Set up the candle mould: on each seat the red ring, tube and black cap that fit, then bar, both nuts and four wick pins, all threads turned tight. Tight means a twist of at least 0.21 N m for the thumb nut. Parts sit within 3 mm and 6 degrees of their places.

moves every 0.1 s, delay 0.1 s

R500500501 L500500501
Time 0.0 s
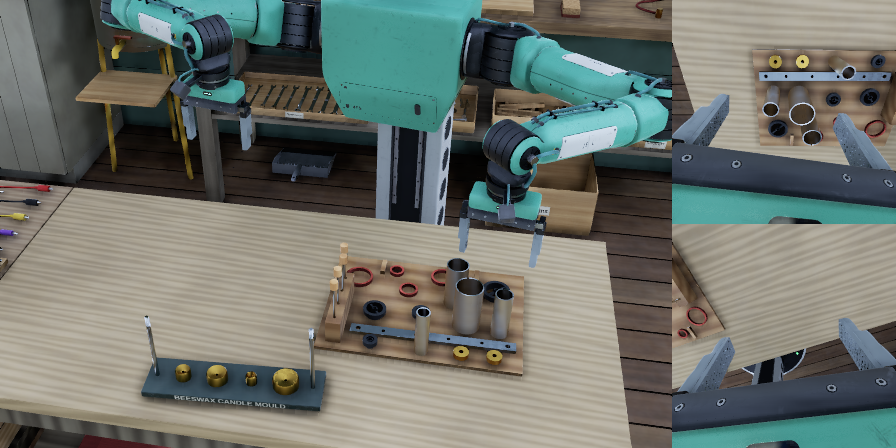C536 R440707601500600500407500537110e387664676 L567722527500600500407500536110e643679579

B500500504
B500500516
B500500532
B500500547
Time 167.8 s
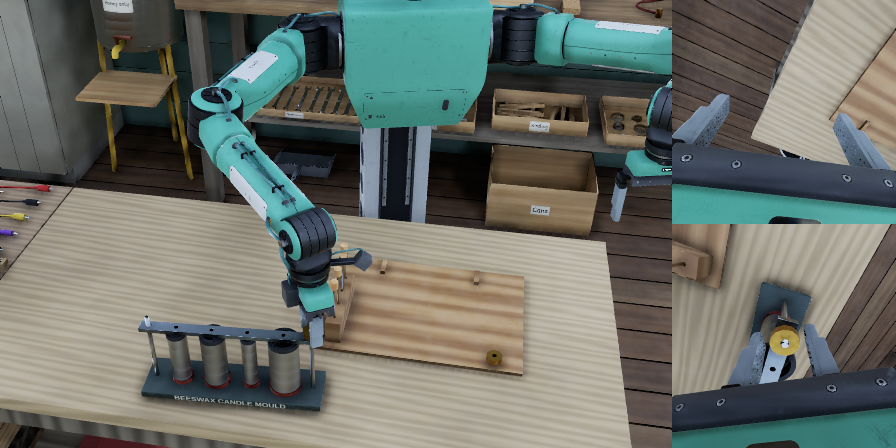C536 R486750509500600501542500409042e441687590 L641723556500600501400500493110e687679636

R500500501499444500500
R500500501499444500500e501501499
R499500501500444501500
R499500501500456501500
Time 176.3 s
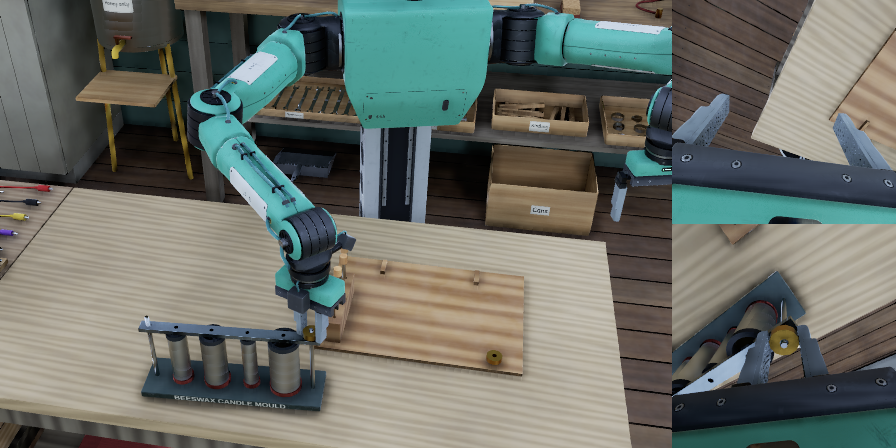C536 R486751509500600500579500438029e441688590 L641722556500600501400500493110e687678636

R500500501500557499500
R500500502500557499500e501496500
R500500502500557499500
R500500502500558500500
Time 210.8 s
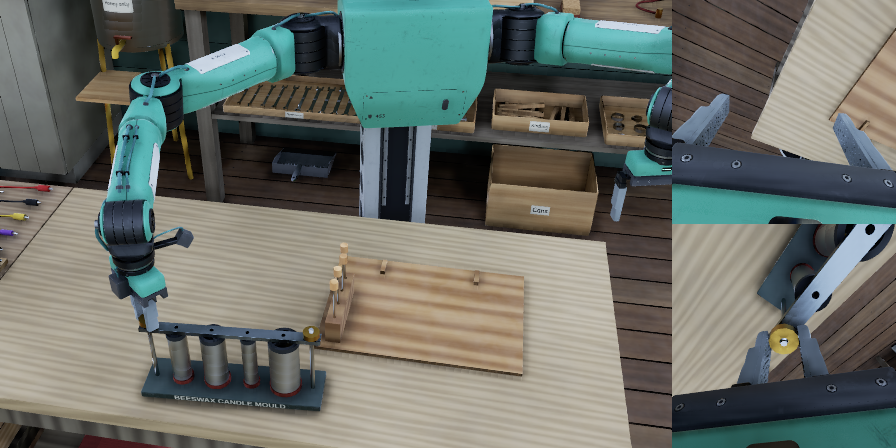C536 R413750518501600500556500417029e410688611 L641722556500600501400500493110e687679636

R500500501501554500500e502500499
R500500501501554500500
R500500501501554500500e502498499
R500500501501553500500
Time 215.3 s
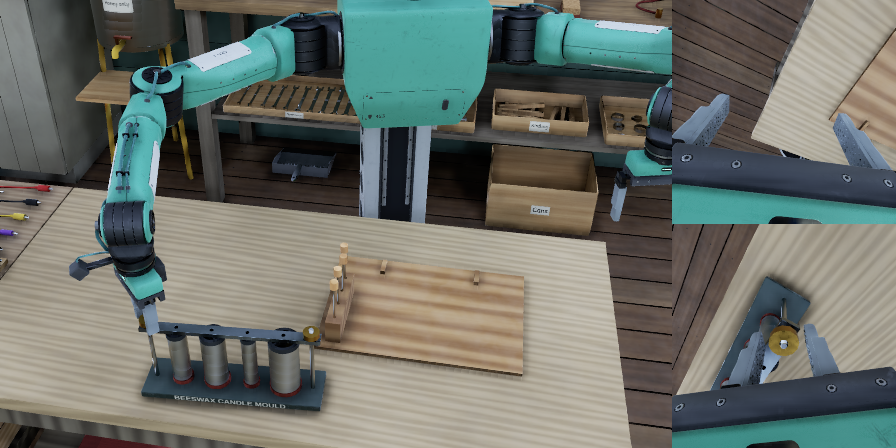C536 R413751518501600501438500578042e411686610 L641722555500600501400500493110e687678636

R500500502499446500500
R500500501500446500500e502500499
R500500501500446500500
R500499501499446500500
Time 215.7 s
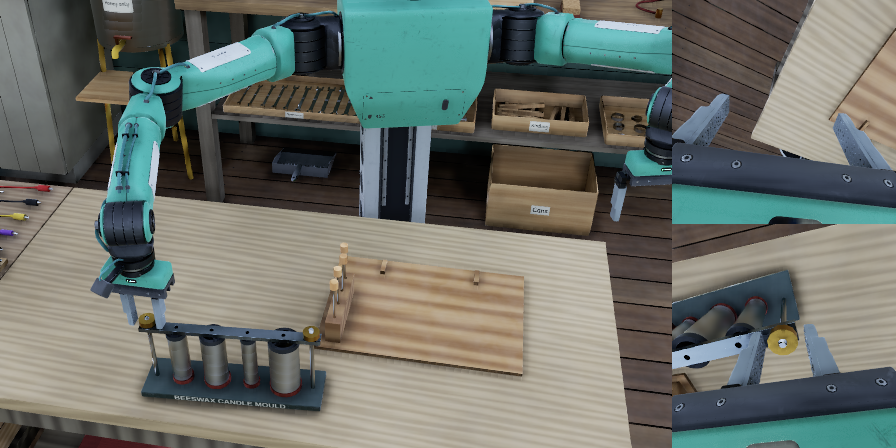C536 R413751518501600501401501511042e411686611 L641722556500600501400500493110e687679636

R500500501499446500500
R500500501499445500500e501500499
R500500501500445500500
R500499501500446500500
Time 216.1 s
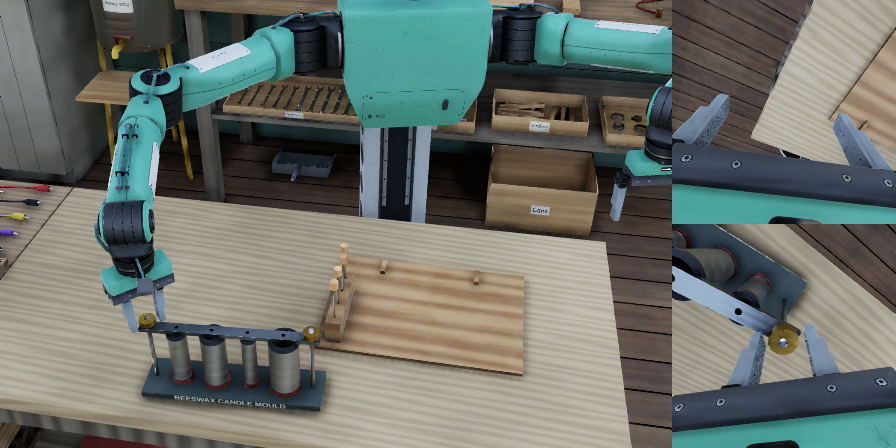C536 R413751518501600500422501438042e410687611 L641722555500600501400500493110e687678636

R500500501499446500500
R500500501499446500500e501500499
R500500501499446500500
R501499501499446500500
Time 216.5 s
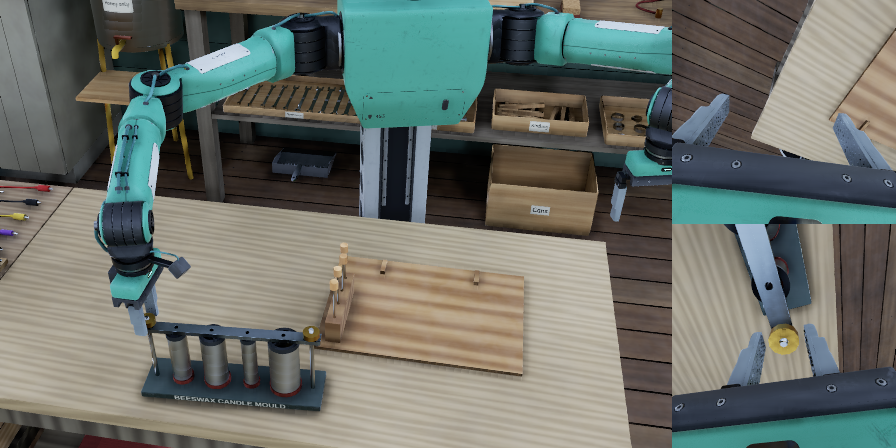C536 R413751518501600501488501401042e410688611 L641723556500600501400500493110e687679636

R500500501499446500500e501501498
R500500501499445500500
R500499501499457500500
R500500501500478501500
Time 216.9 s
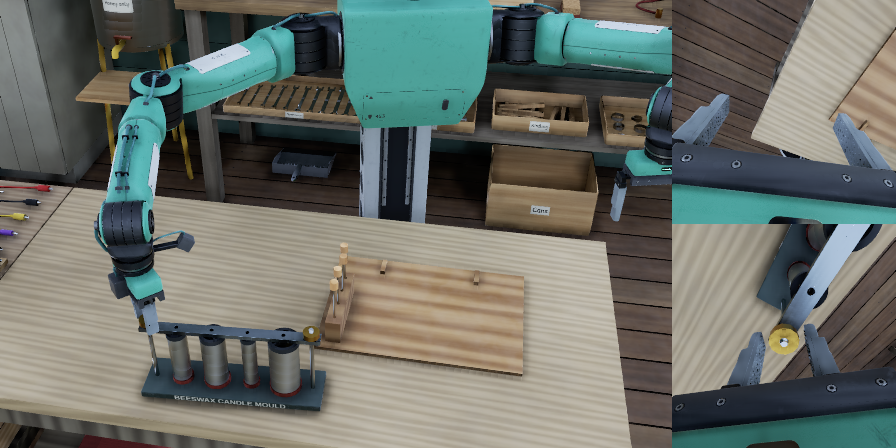C536 R413751518501600500561500421042e411688611 L641722556500600501400500493110e687678636

R500499501
hold
hold
hold
R500500501500500499460
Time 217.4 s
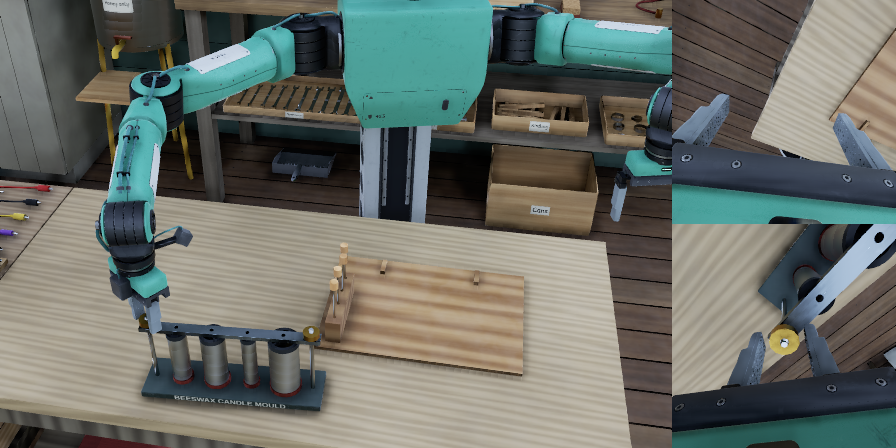C536 R413751518500600501569500428042e411688610 L641722556500600501400500493110e687679636

hold
hold
hold
R500500501500504501500
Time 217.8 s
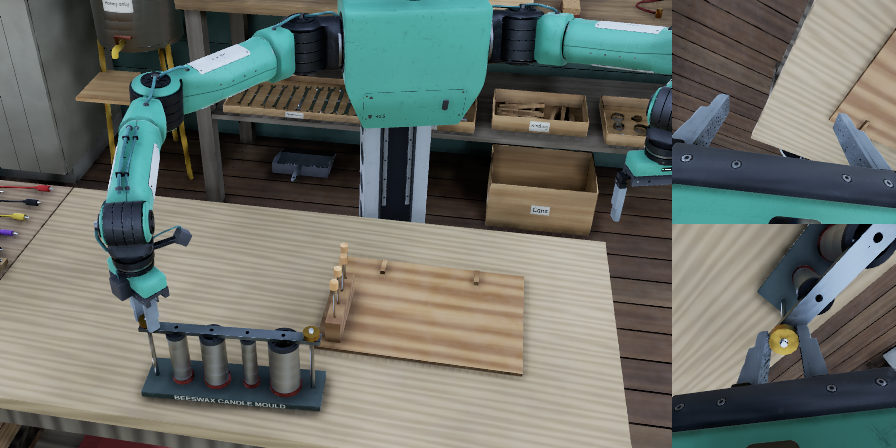C536 R413751518501600501570500428029e411689610 L641722556500600501400500493110e687679636

R500500501500523501500
R500500501500544500500e501498499
R500500501500555500500
R500500501501557500500
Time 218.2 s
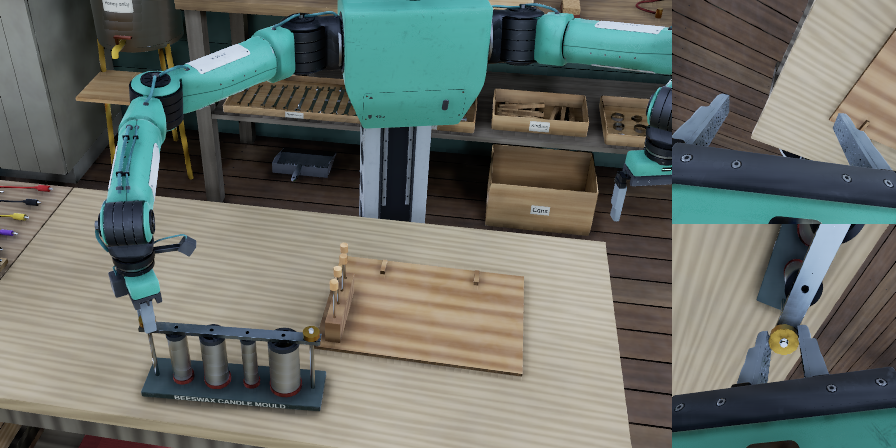C536 R413751518501600500534500406029e410688611 L641723556500600501400500493110e687679636

R500500501501558500500e502498499
R500499501501558500500
R500499501501557500500
R500499501501557500500e503498497
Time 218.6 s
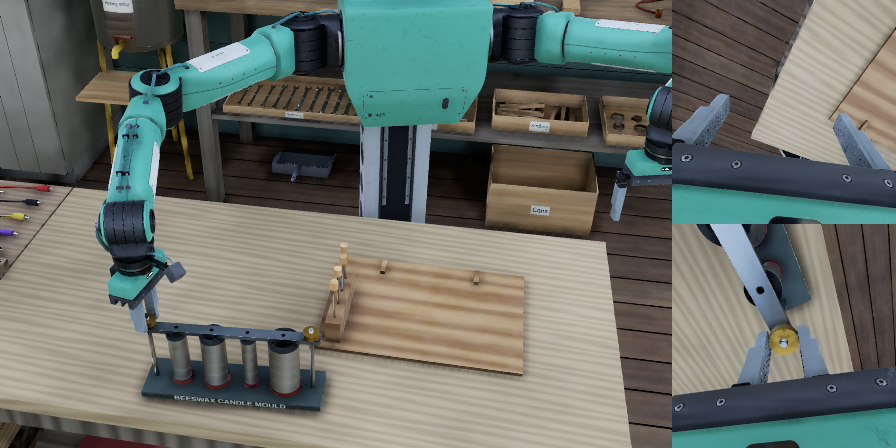C536 R413751518501600500454500411029e410688611 L641722556500600501400500493110e687678636

R500499501501558500500
R500499501501558500500
R500499501501557499500e502498499
R500499501500557499500
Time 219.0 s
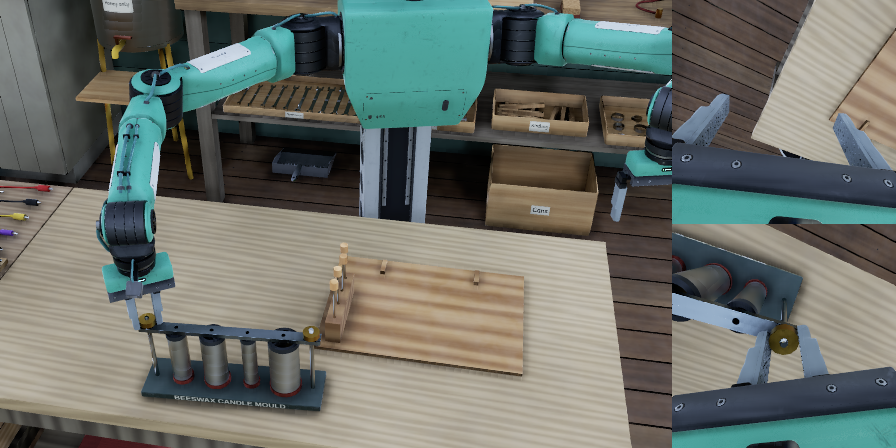C536 R413751518500600500403500474029e410687611 L641722556500600501400500493110e687679636

R500499501500558499500
R500499501501558499500e503498497
R499499501501557499500
R499499501500557500500
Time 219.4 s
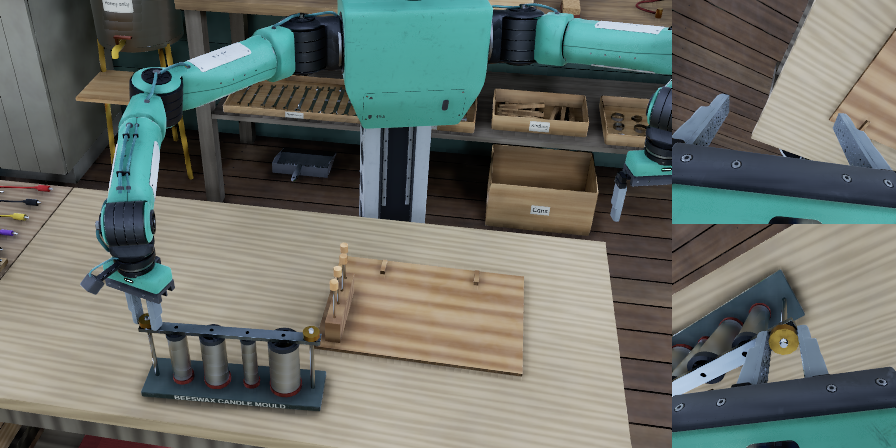C536 R413751518501600501416500554029e411686611 L641723556500600501400500493110e687679636

R499499501500558500500e500498500
R499499501500558500500
R499499501501558500500
R499499501501558500500e503496498
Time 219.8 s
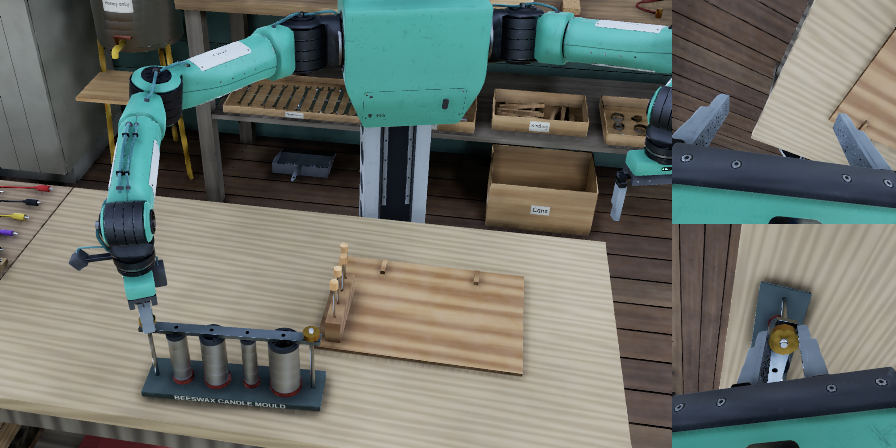C536 R414751518501600500483500599029e411686611 L641722556500600501400500493110e687678636

R499499501501557500500
R499499501501557500500
R499499501501557500500
R499499501501554500500e503497497
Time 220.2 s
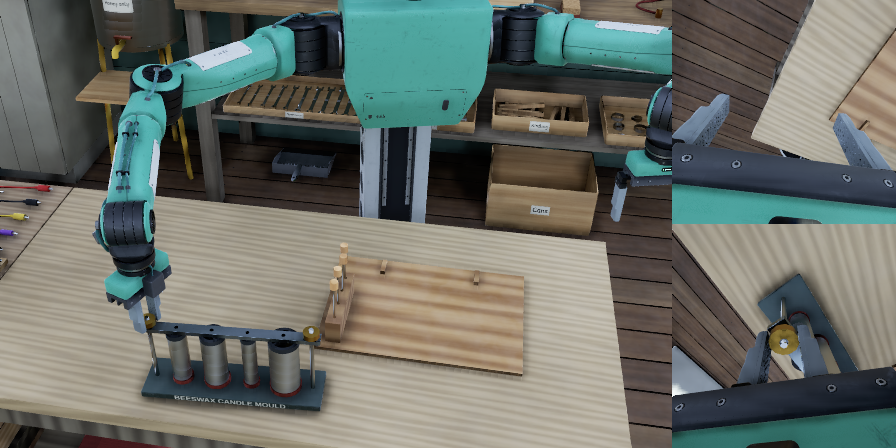C536 R414751518501600500561499579029e411685611 L641722556500600501400500493110e687679636

R499499502501535500500
R499499502501514500500
hold
hold
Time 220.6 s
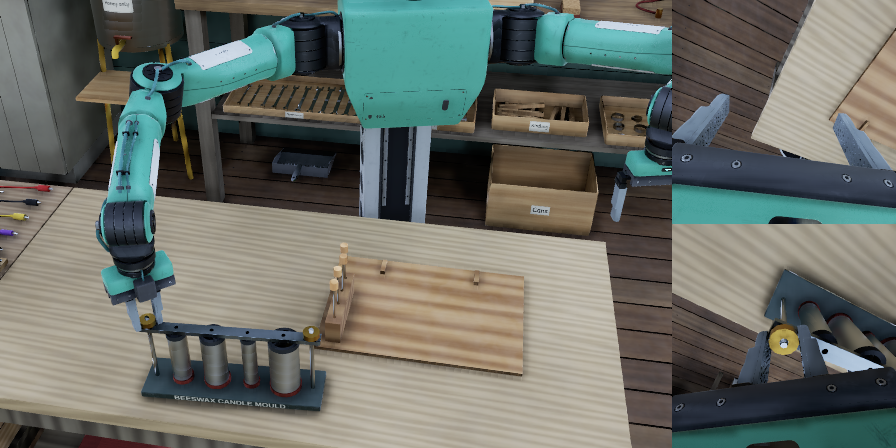C536 R413751518501600500588499548029e411684611 L641723555500600501400500493110e687679636

R499499502501500500513
hold
hold
R501499501500499500500
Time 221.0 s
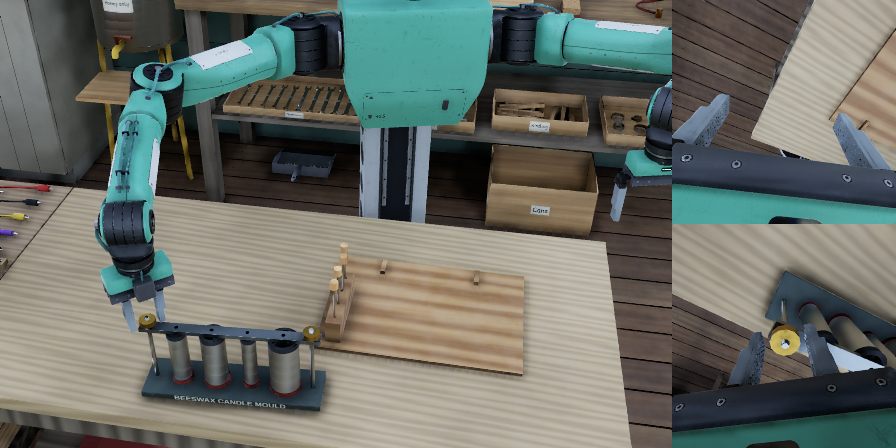C536 R413751518501600501588499547042e411684610 L641722556500600501400500493110e687679636

R501500501500496500500
R500500501500477500500
R500500501499457500500
R500499501499446500500
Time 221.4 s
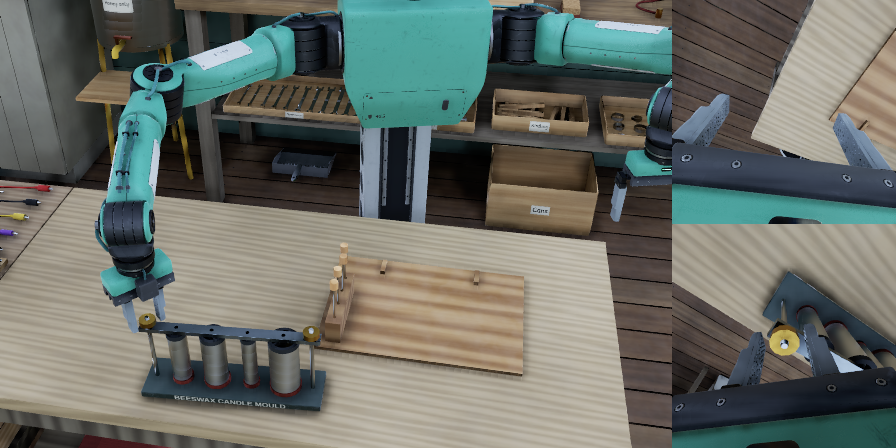C536 R413751518501600501576499565042e411684610 L641722556500600501400500493110e687679636

R500499501499445500500e501499498
R500500501500444500500
R501500501500444500500
R501500501500444500500
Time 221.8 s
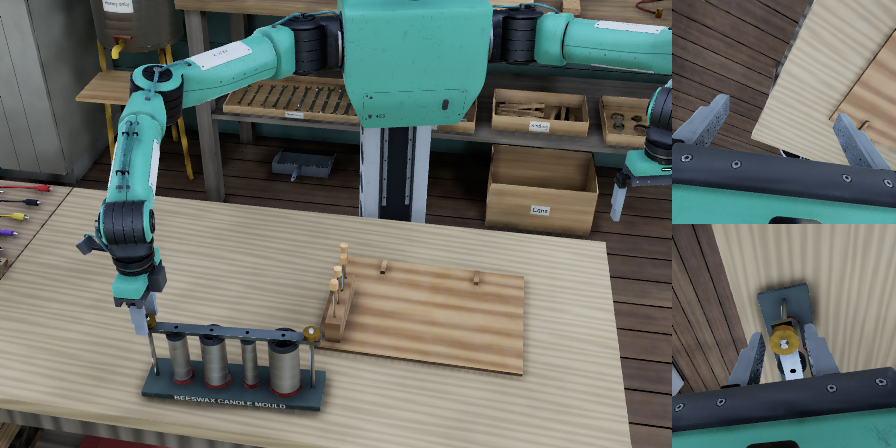C536 R413751518501600501506499600042e411685610 L641722556500600501400500493110e687678636

R500499501499445500500e500501500
R499500501499445500500
R500499501499444500500
R500500501500444500500e502501499
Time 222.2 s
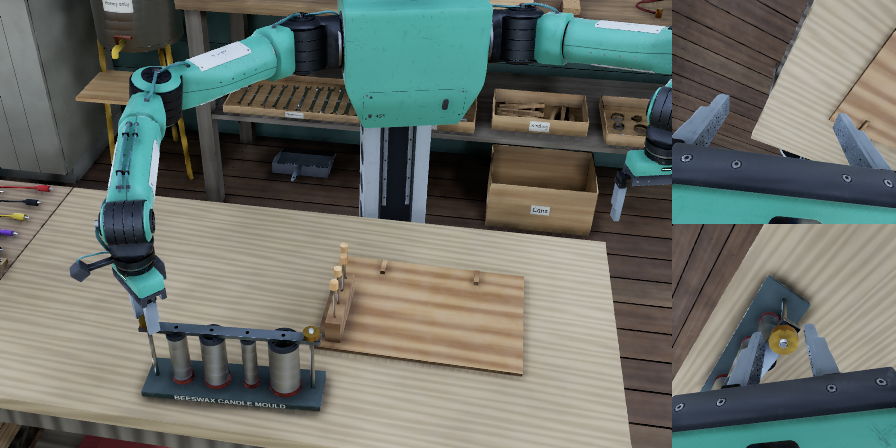C536 R413751518501600500432500574042e411686611 L641722556500600501400500493110e687678636

R500500501500444500500
R500499501500444500500
R500500501500444500500e502502499
R500500501499445500500
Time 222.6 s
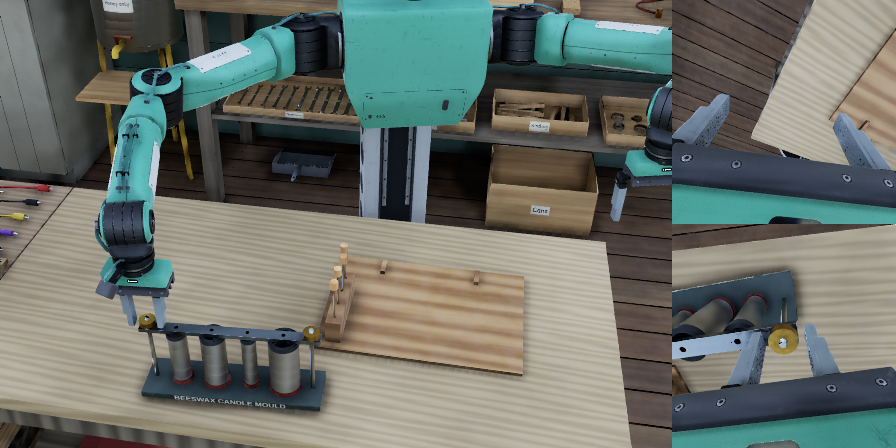C536 R413751518501600501400501501042e411687610 L641722556500600501400500493110e687679636

R501499501499445500500
R500499501499444500500e501500498
R500500501499444500500
R500500501499444500500
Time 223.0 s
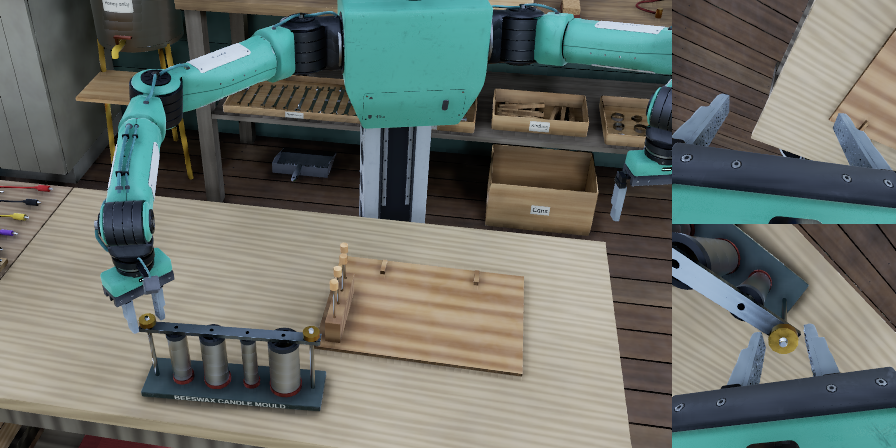C536 R413751518501600500430501429042e410687611 L641722556500600501400500493110e687679636

R500500501500444500500e502501500
R500500501500445500500
R501499501499445500500
R500500501499444500500
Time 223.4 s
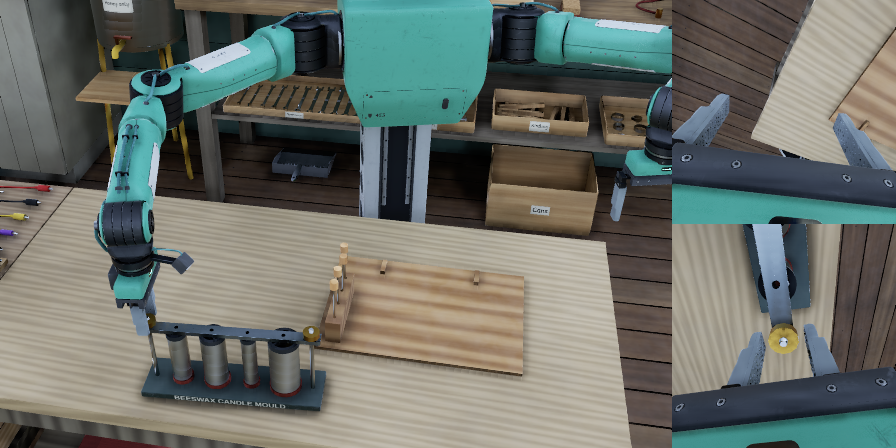C536 R413751518501600501502501400042e411688610 L641722556500600501400500493110e687678636

R500499501499444500500e501500500
R500500501499444500500
R500499501499448500500
R500500501499467500500
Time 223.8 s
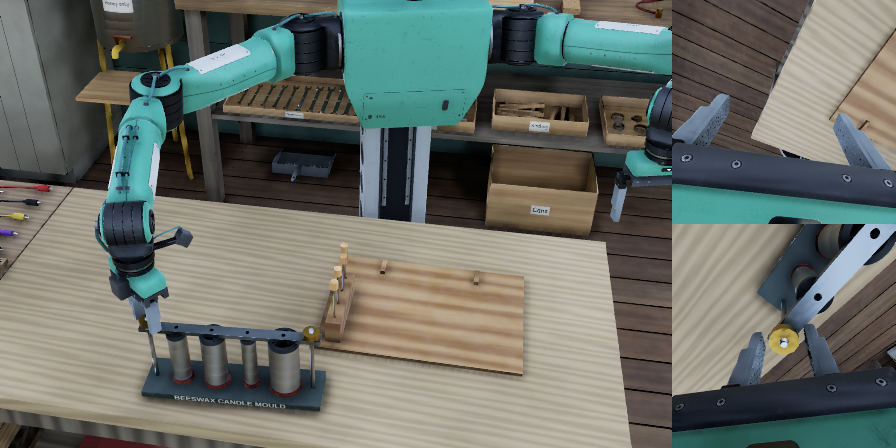C536 R413751518501600501574500432042e410688611 L641723556500600501400500493110e687679636

R500500501500487500500
hold
hold
R500500501499501500460
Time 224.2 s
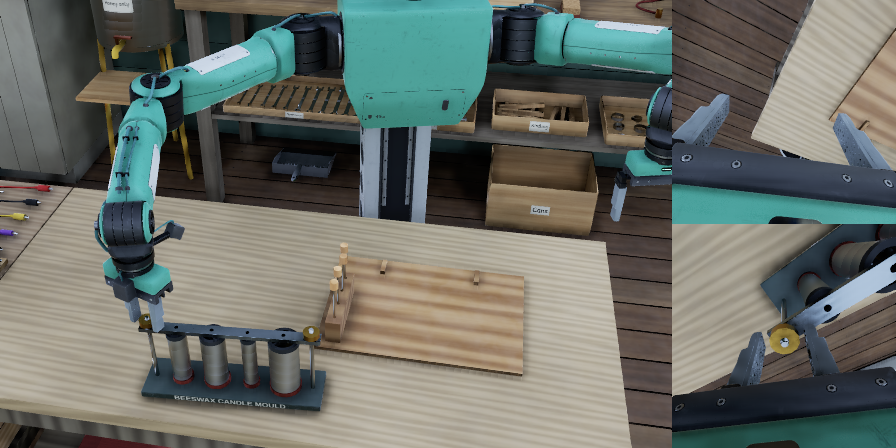C536 R413751518501600501586500449042e411689610 L641722556500600501400500493110e687679636

hold
R500499502500500500500
hold
R500499502500504500500
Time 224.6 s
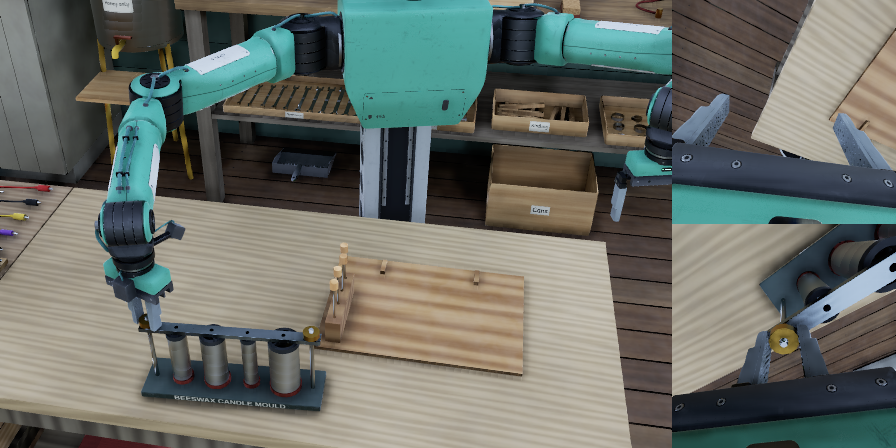C536 R413751518501600500586499448029e410689611 L641723555500600501400500493110e687679636

R500499502500523500500e501496499
R500499502501543500500
R500499501501554500500
R500499501501557500500e503498497
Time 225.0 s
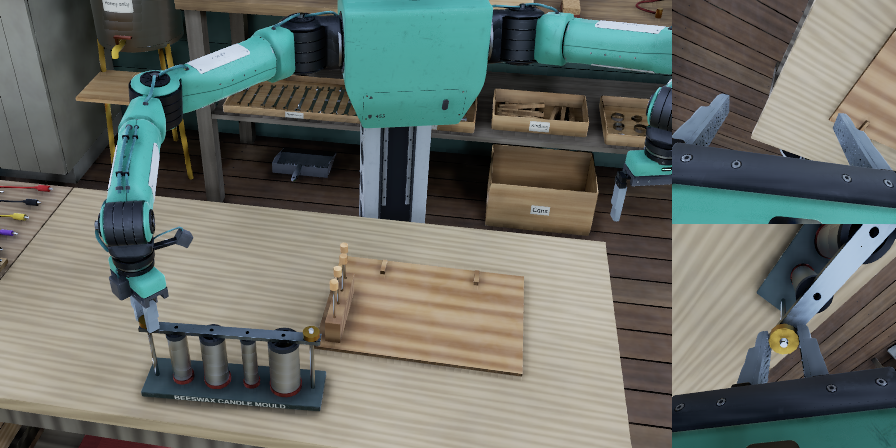C536 R413751518501600500558500419029e410688611 L641722556500600501400500493110e687678636

R500499501501557500500
R500499501501557500500
R500499501501557500500
R500499501501557500500e503496497
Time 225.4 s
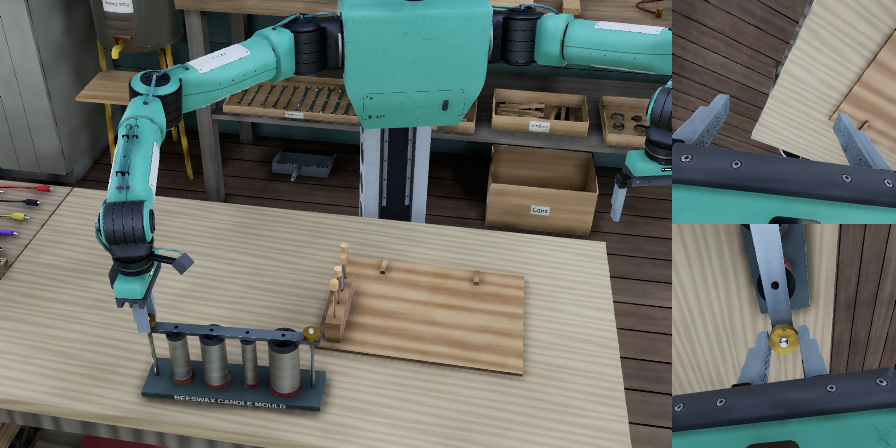C536 R413751518501600500480500402029e410688611 L641722556500600501400500493110e687679636

R500499501501556500500
R500499501501556500500
R500499501501557499500
R500499501501557499500e503497497
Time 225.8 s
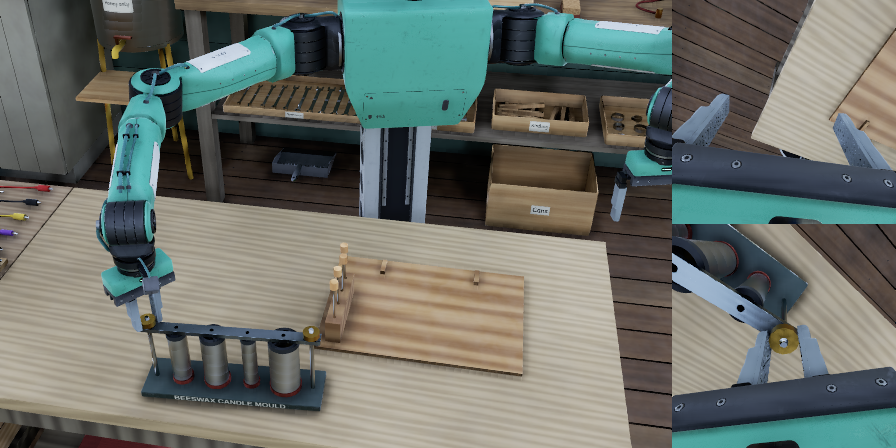C536 R413751518500600500415500447029e410687611 L641722556500600501400500493110e687679636

R500499501501557499500
R500499501501557500500
R500499501501556500500
R499499501500556500500e502497497
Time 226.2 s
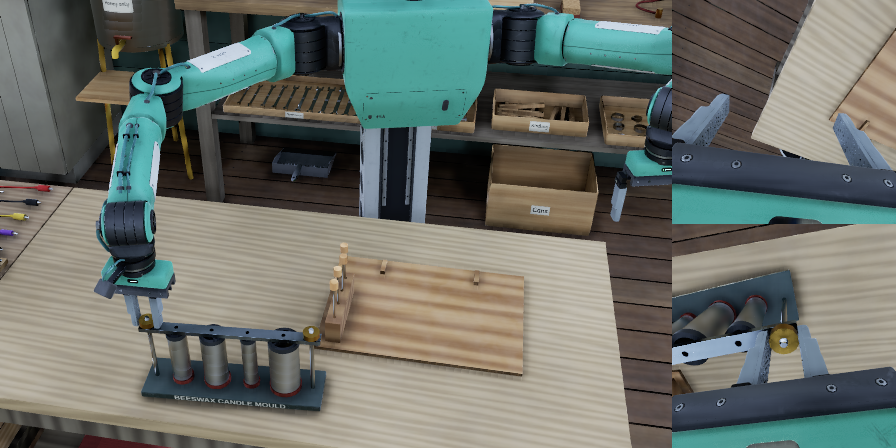C536 R413751518500600501404500526029e411687611 L641723556500600501400500493110e687679636

R499499501500557500500
R499499501500557500500
R499499501500557500500e501498498
R499499501501557500500
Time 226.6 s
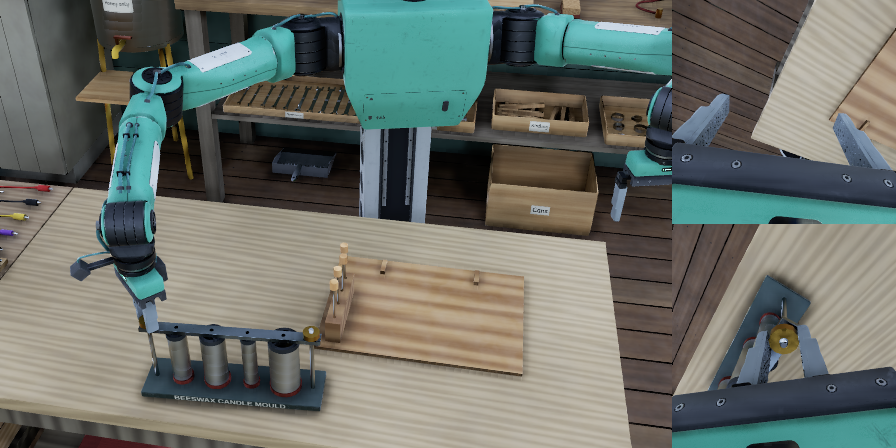C536 R414751518501600500453500588029e411686611 L641722556500600501400500493110e687679636

R499499501501557500500
R499499501501556500500e503498497
R499499501501556500500
R499499501501553500500
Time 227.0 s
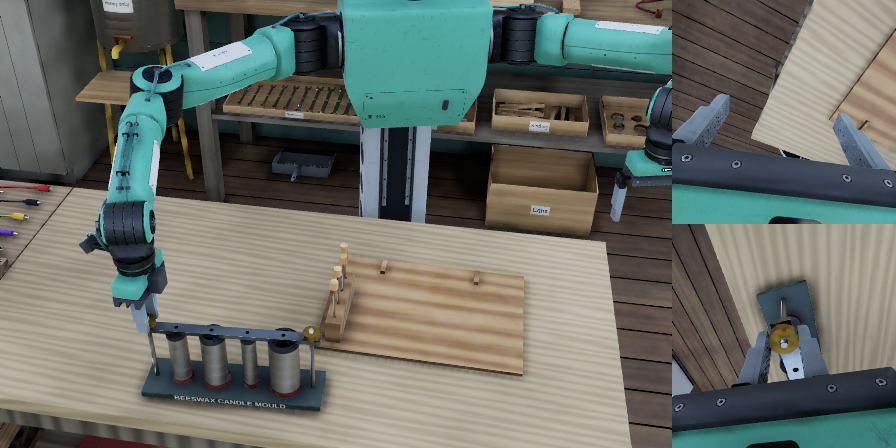C536 R414751518501600500532499595029e411685610 L641723556500600501400500493110e687679636

R499499501501534500500
R499499501500513500500
hold
hold
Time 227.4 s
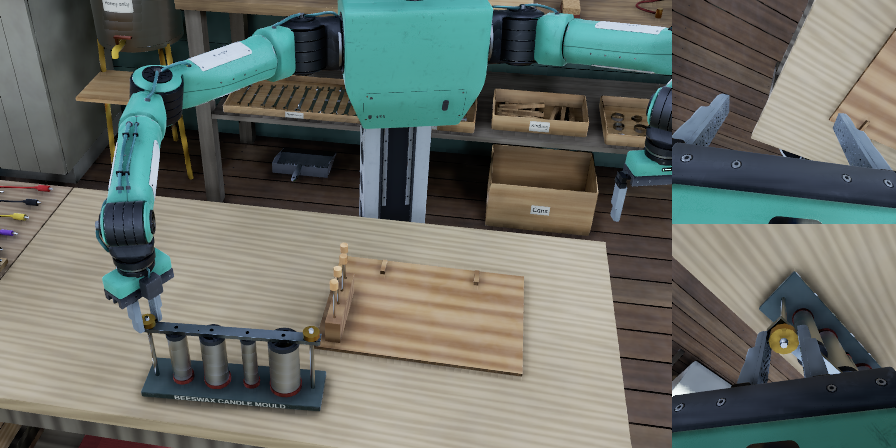C536 R414751518501600500567499574029e411685610 L641722555500600501400500493110e687679636

R499499502500500500513
hold
R500499501
hold
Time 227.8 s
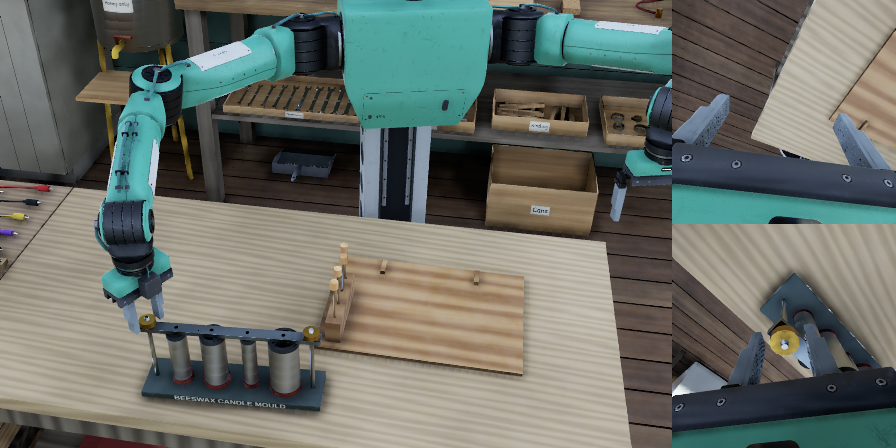C536 R413751518501600500567499574042e411685611 L641722556500600501400500493110e687679636

R501500501500496500500
R500500501500478500500e502498499
R500499501500458500500
R500499501499448500500
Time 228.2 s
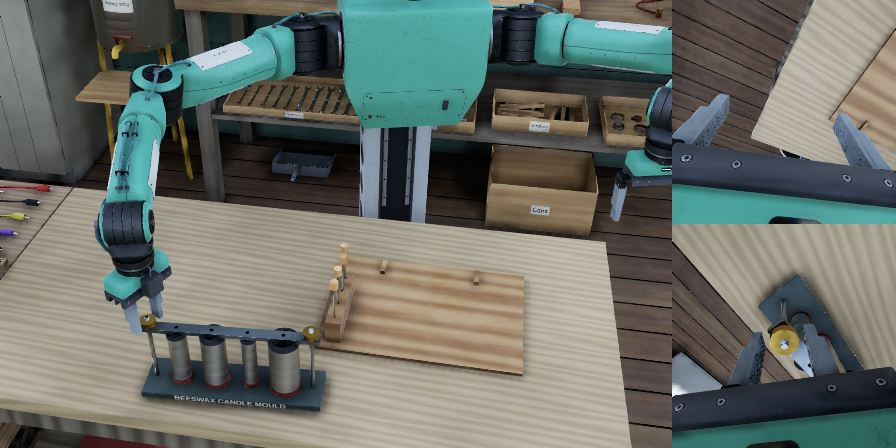C536 R413751518501600501550499586042e411685610 L641722555500600501400500493110e687679636

R500500501499446500500
R500500501500446500500e502501500
R500500501500446500500
R501499501499446500500
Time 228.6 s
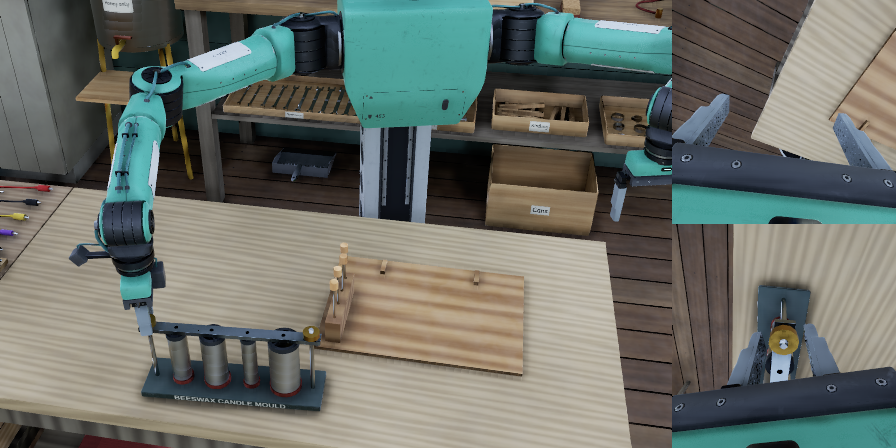C536 R413751518501600501475500597042e411686610 L641723556500600501400500493110e687678636

R500500502499445500500e500501499
R500500501499445500500
R500499501499446500500
R500500501500446500500e502502499
